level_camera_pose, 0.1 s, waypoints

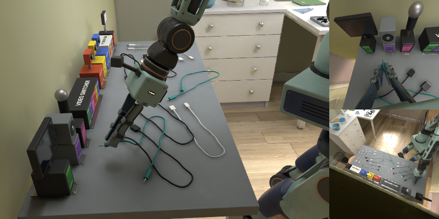R -131 437 604, -54 82 -19, -32 2 95, 10. Base. Camera 1313, -1 51 86, 100 2 0
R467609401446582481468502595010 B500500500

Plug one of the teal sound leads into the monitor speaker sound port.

R464612403443582496495501600000
